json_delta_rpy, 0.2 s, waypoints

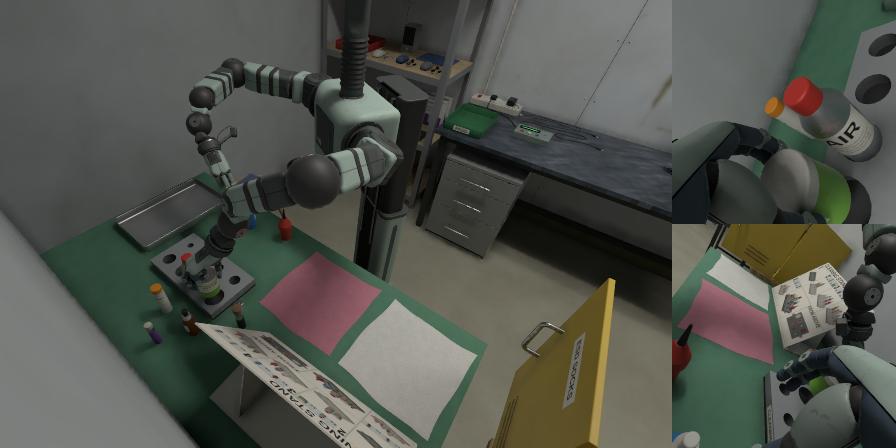R 408 -38 190, -20 14 -97, -3 99 15, 64, tips 13 1 105, 20 77 106, 5 78 105, -9 34 55. L 527 215 111, 0 0 -100, -100 0 0, 47, tips 13 -9 104, 20 -69 105, 5 -69 105, -8 -35 47. Base. Camera 435 806 801, -30 -67 -68, -93 37 4

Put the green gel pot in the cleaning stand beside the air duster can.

{"right": {"position": {"x": -9.7, "y": -6.8, "z": 0.5}, "rotation": {"roll": -3.5, "pitch": -5.6, "yaw": 5.8}, "thumb": {"thumb_x": 0.1, "thumb_y": -0.1, "thumb_z": 0.0}, "index": {"index_x": 0.0, "index_y": 0.2, "index_z": 0.0}, "middle": {"middle_x": 0.0, "middle_y": -0.2, "middle_z": 0.0}, "ring": {"ring_x": 0.0, "ring_y": 0.1, "ring_z": 0.0}}, "left": {"position": {"x": -0.4, "y": -0.6, "z": -16.6}, "rotation": {"roll": -0.1, "pitch": -0.1, "yaw": 0.0}, "grip": 0.40, "thumb": {"thumb_x": 1.6, "thumb_y": -26.3, "thumb_z": -4.9}, "index": {"index_x": -1.3, "index_y": 14.2, "index_z": -1.9}, "middle": {"middle_x": -0.1, "middle_y": 13.3, "middle_z": -2.9}, "ring": {"ring_x": 0.0, "ring_y": -0.6, "ring_z": -0.7}}, "base": {"forward": -0.1, "left": 0.0, "turn_left": 0.0}}
